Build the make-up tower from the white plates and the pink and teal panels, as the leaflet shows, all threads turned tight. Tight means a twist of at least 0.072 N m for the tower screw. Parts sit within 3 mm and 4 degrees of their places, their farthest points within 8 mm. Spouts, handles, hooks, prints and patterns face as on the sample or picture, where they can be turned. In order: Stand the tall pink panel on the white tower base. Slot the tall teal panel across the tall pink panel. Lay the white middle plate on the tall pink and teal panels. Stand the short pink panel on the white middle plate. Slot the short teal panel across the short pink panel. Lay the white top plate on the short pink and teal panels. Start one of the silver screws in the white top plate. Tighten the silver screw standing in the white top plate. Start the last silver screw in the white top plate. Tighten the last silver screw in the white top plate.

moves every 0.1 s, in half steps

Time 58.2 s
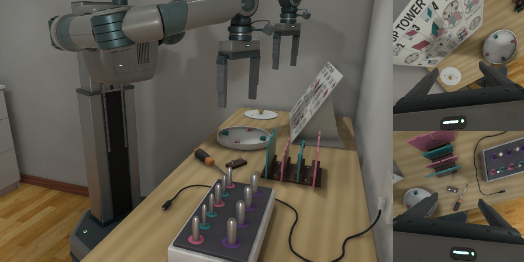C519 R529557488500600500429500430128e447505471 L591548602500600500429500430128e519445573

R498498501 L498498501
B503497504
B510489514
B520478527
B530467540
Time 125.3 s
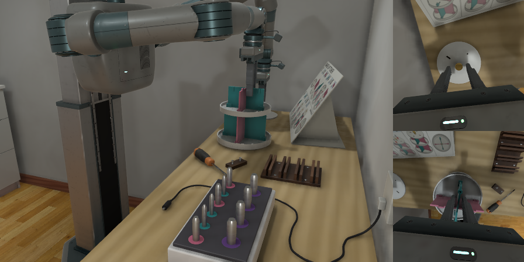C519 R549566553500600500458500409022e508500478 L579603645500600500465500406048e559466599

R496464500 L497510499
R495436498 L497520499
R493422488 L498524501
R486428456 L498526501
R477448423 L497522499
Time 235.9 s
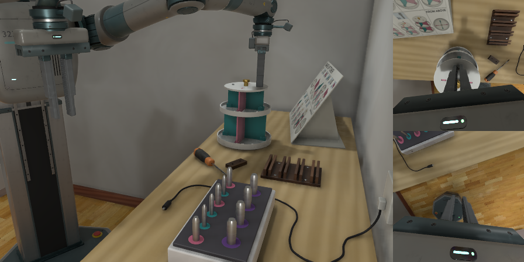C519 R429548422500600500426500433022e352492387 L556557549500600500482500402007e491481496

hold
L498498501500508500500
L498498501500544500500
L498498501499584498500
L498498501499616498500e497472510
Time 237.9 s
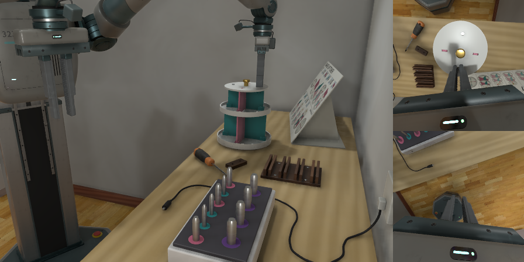C519 R429547422500600500426500433022e352492387 L556557549500600501528500596007e488454513

L497498499500632500500
L497498499500632500500
L496498500498630501500e503462565
L496498501498630501500
L496500501498630501500
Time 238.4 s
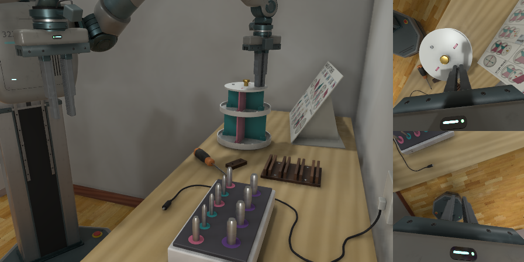C519 R429548422500600500426500433022e352492387 L556557549500600501595500530007e488444526

L497500499498630501500
L497500499498630501500
L497500499498624501500
L497500499498588501500
hold
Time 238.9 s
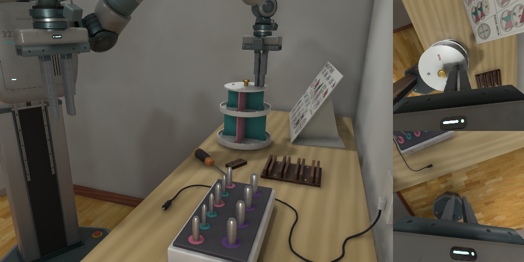C519 R429547422500600500426500433022e352492387 L556557549500600500586500448007e488439541

L498500501500514500500
hold
hold
L496498501
L496496501500498500515
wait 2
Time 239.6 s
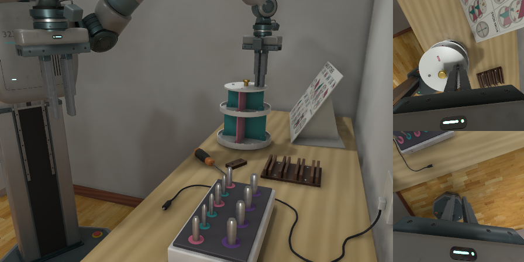C519 R429548422500600500426500433022e352492387 L556557549500600500584500446007e488438542

hold
hold
hold
hold
hold
L497480499
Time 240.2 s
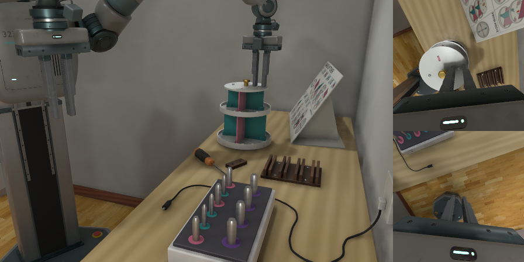C519 R429547422500600500426500433022e352492387 L556557549500600500584500446022e488438542

L497460499
L497430499
L496408501499500498540
L496394501499500498540
L496392501500500500540
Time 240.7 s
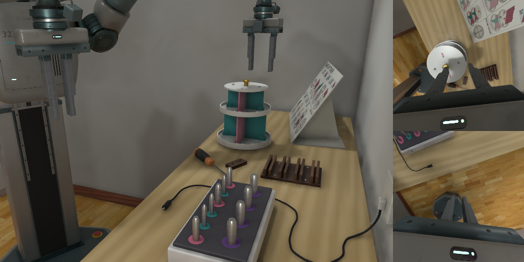C519 R428547422500600500426500433022e352492387 L556541549501600500584499446075e482432542

L496408501500500500540e474482486
L496432501501500502540e482492475
L497460499500500500526e493500475
hold
hold
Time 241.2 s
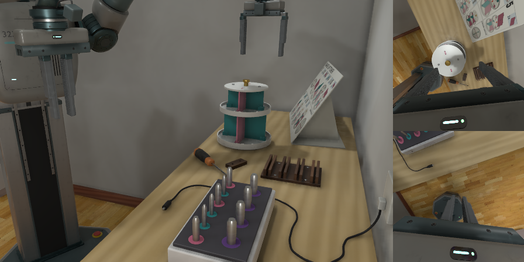C519 R429548422500600500426500433022e352492387 L556530549500600500584500446128e478429540

hold
hold
hold
hold
hold
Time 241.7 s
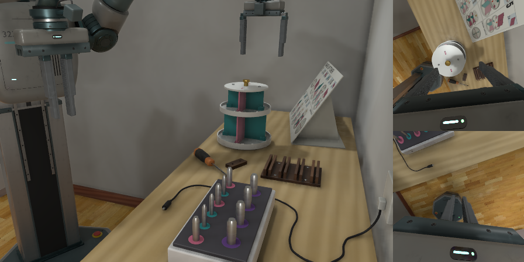C519 R429548422500600500426500433022e352492387 L556530549500600500584500446128e478429539

hold
hold
hold
hold
hold
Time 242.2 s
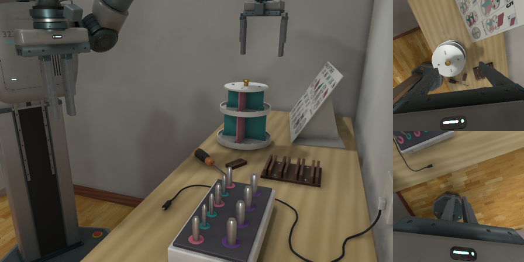C519 R429548422500600500426500433022e352492387 L556530549500600500584500446128e478429539

done
